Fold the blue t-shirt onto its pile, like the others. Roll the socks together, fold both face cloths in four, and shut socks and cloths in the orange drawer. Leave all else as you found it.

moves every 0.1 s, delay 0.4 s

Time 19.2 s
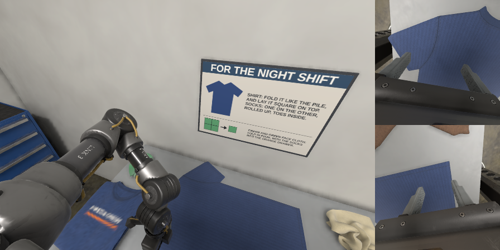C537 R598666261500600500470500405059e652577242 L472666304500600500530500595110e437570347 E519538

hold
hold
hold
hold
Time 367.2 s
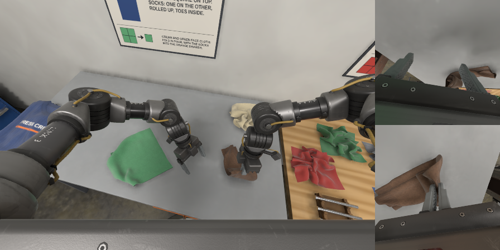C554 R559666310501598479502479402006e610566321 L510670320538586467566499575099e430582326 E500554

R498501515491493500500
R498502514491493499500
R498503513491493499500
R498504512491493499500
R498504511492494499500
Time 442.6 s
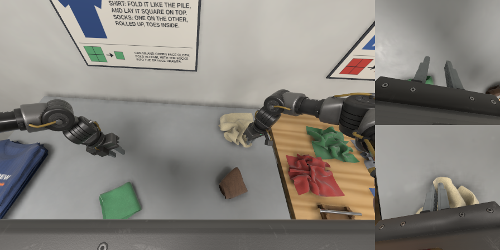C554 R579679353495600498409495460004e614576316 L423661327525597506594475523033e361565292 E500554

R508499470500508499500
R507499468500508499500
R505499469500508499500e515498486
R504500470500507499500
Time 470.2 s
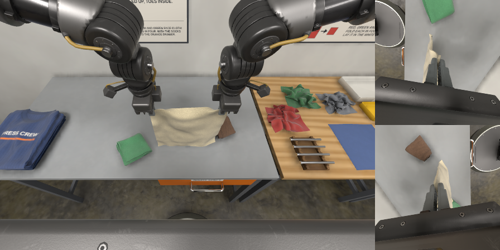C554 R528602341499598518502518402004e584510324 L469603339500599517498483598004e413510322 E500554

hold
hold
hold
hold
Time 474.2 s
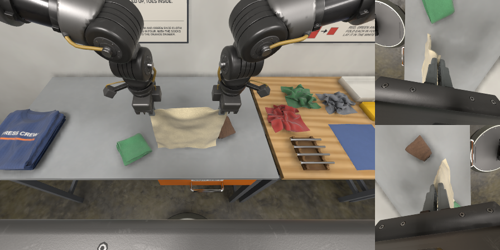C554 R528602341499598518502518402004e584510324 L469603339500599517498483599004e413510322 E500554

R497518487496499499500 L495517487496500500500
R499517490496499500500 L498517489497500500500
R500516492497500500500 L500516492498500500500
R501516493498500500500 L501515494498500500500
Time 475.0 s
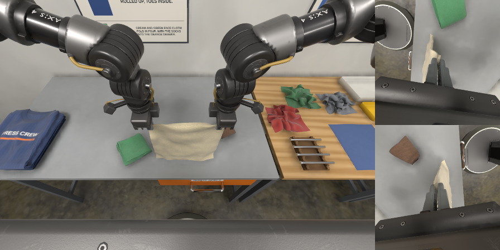C554 R527614332500599510502510401004e581518328 L467614331500599511499489599004e412518324 E500554

R500517512 L500516512
R500518516e497512503 L500518516e504512504
R500520520501500500500 L499521520501500500500
R500522523 L499522523502500500500
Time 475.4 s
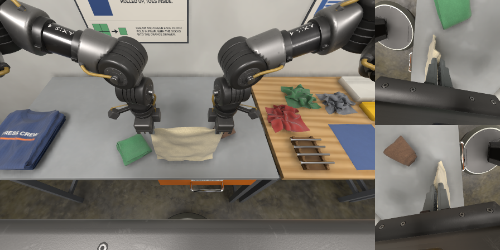C554 R527621333500600508502508400004e581524330 L467621332500600508498492600004e413524326 E500554

R500522525502500500500 L500521525
R500520525 L500520525502500500500
R501519522502499500500 L500519522502500500500
R501518521503499500500 L500518521503500500500
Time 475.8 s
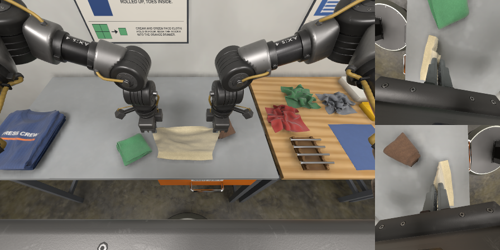C554 R526630341500600509501509400004e579530332 L466630339500600509498491600004e414530328 E500554

R500517520503500500500 L500517520503500500500
R500516520503500500500 L499517520503500500500
R500516520503500500500 L500517520503500500500
R500517519503500500500e493510501 L500516519e508510502
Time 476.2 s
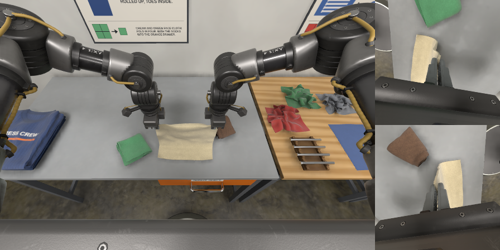C554 R526639351500599511502511401004e578538333 L466639350500599511498489599004e415537329 E500554

R500516519503500500500 L500515519503499500500
R500515518503500500500 L500515518503499500500
R500515518 L500516517503500500500
R500515518503500500500 L500515517503500500500
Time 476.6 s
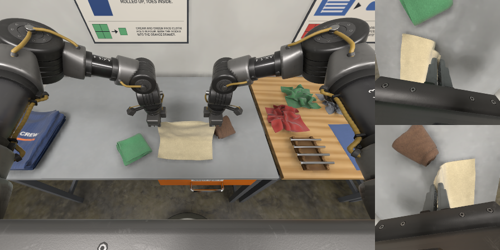C554 R526646360500599515502515401004e576544334 L466647359500599515499485599004e418544331 E500554

R500514516 L500514516
R500508509502499500500 L500508510502500500500
R500502503 L500502503
R500499500
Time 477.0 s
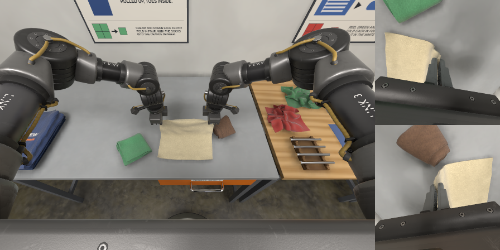C554 R526652367500598518502518402004e572549334 L466652366499598518498482598004e421549331 E500554

R500499499
hold
hold
hold
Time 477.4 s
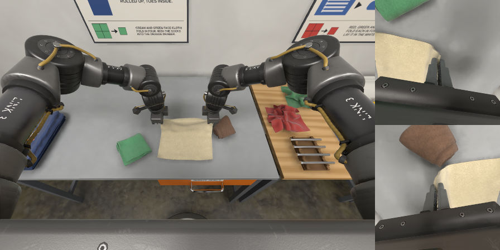C554 R526656371500598520502520402004e570552334 L466656370499598520499480598004e423552331 E500554

R499500500
hold
hold
hold
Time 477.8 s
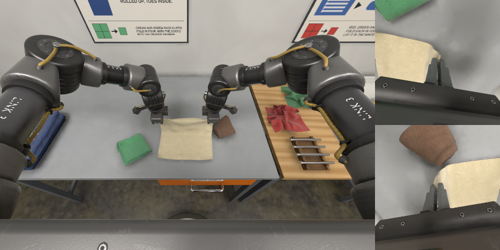C554 R526656371500598520502520402004e570552334 L466656370499598520498480598004e423552331 E500554

R500500489502501500500 L500500490502500499500
R501500478504502501500 L501500480504501499500
R501499473504501501500 L501500475504501500500
R501500472504501500500e505499499 L500501475503501500500e493499499
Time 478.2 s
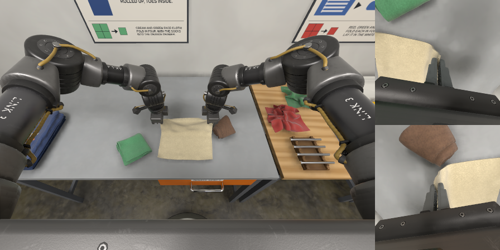C554 R526656372500598520502520402004e570552334 L466656370499598520498480598004e423552331 E500554

R501505473504501500500e501501500 L500505475504501500500e494500499
R500509473504501500500 L499509476504501500500
R499513474504501500500 L499514477504501500500
R500515476504501499500 L499516478505502500500
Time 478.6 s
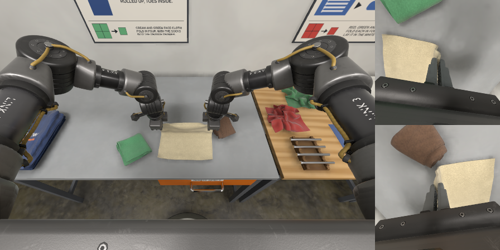C554 R526656363499597525500525403004e574552334 L466656362500597525499475597004e419552331 E500554

R500518477504501499500 L500517478505501500500e497522497
R500518480505501500500 L500518481505500500500e497526496
R499519484505500500500e498525497 L500520484505500500500e498527495
R500520487505500500500e501530495 L500520487505500500500e500523496
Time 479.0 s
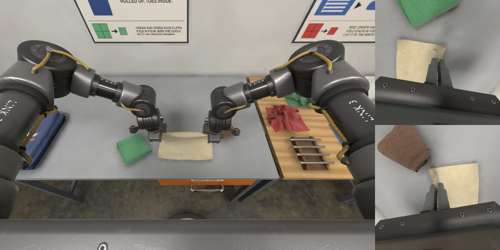C554 R526660352500595531499531405004e575555333 L466660353501595530501470595004e418554330 E500554

R501519490504500500500e500525495 L500518490504500500500e501519496
R500517492503500500500e498519496 L501516491503500500500e497521494
R500515494503500500500e498516496 L500515493503500500500e493523492
R500513495503500500500e502517495 L499514496e494519493
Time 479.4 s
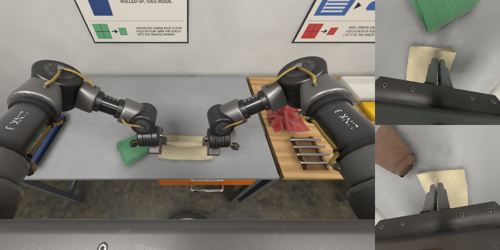C554 R526668344500593537498537407004e573564333 L466668345501593537502463593004e417565329 E500554

R500508497e503512496 L499508498
Re501505498 L500503499501500500500
hold
hold
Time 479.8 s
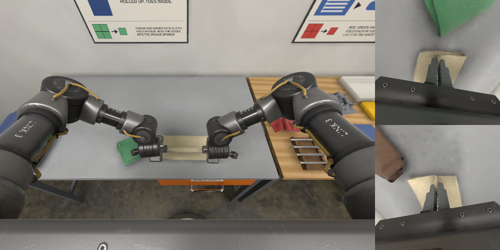C554 R526676340500591542498542409004e572573330 L466677341501591542502458591004e416575326 E500554

hold
L500499500
R500499500
R500499500
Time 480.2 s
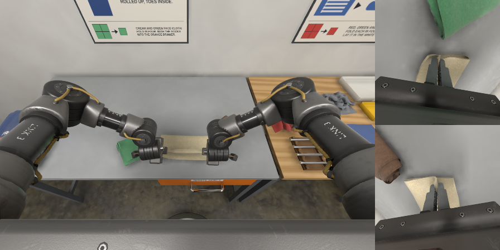C554 R526678339500591542498542409004e573576329 L466678340501590543501457590004e415577325 E500554

hold
hold
R499499500500500499510 L499499500500500500510
R499499500500499499516 L499498500499500500516
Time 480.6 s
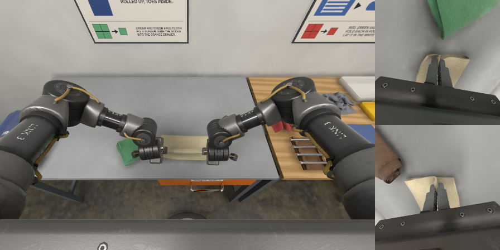C554 R526678339500591542498542409004e573576330 L466678340501590543501457590004e415577325 E500554

R499500499497499500500 L500499499497500500500
R500500498494500500506 L500500498494500500515
R500501495491500500500 L500500495490500500500
R500502492488500501500 L500501493488500500500
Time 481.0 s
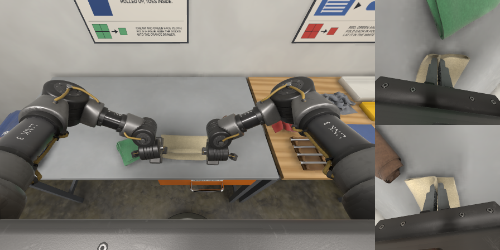C554 R526677339501591542498542409009e573576329 L466678340501591542502458591004e415577325 E500554

R500502491490500501500 L500502491490500500500
R500501490493500500500 L500501490493500500500
R500501488494500500500 L500501488494500501500
R500501487494500500500 L500501487494500501500
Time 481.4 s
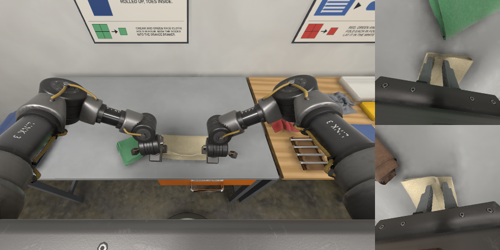C554 R526678338501595532499532405022e574575330 L466678339501595531501468595022e414576326 E500554

R500500486495500500500 L500501486495500500500
R499500485496500500500 L499500486496500500500
R499500484496500500500 L499499484497500500500e501498501
R499497484496500500503 L500497483497500500503
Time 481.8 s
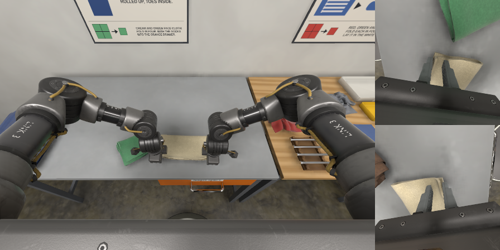C554 R526678333500598521499521402022e575574330 L466678334501598521502479598022e415575326 E500554

R500487483495500500500 L500488483495500500500
R501477483494500500506e502483505 L498478484494500500506
R502472490495500500500e502476506 L497472490495500500500
R503470498497500500504 L496470498496500501504
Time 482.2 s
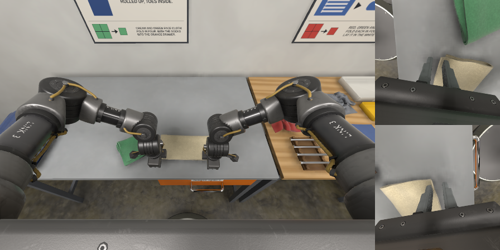C554 R526678326500599515499515401022e576575329 L466678327501599515502485599022e415575326 E500554

R504469504497500500500 L495469504497500501500
R506471506 L495471507498500500500
R504482504 L497481505
R502494501499500500500
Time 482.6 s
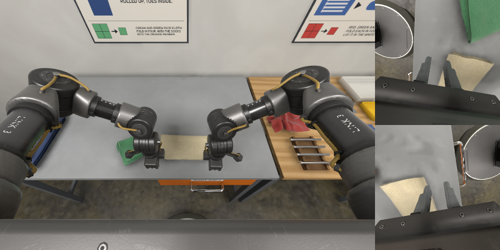C554 R527668321500600508499508400032e576569331 L465668322501600508502492600032e413569327 E500554

hold
hold
hold
hold
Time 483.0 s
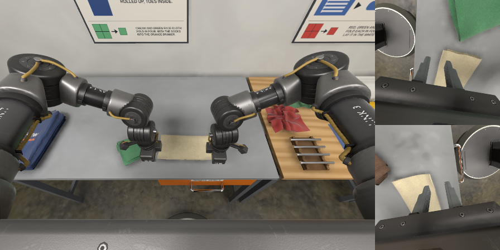C554 R528658323500600506499506400032e579560332 L463658324501600506502494600032e410560328 E500554

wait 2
R500501500
hold
R500500500
hold
B500500496
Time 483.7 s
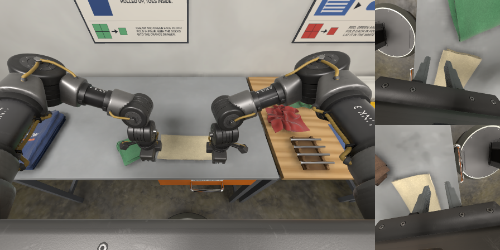C554 R528658323500600505499505400032e580560332 L463658324501600506502494600032e410560328 E500554

B500500483
B500500464
R502500500 B500500449
R504500500 L504499500 B500500440
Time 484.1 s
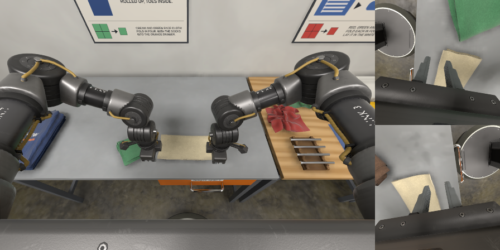C554 R528659323500600505499505400032e580560332 L463658324501600506502494600032e410560328 E500554

R503500499 B500500437
B500500440
L499500500500501500500 B500500451
L498500500 B500500466
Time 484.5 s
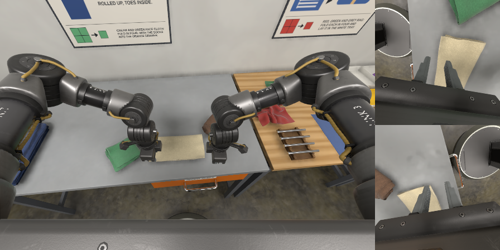C554 R529658323500600505499505400032e578560334 L464658324501600506502494600032e408560326 E500554

R498500500 L498500500500500500500 B500500484
R497500501 L497500499
hold
L499500500
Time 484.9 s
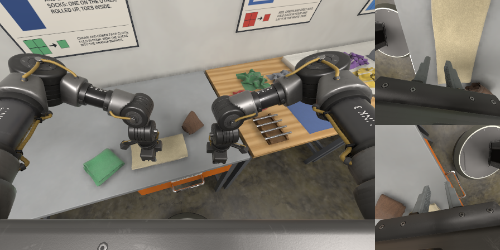C554 R528659323500600505499505400032e578560333 L464658324500600505502495600032e409560327 E500554

hold
hold
hold
hold
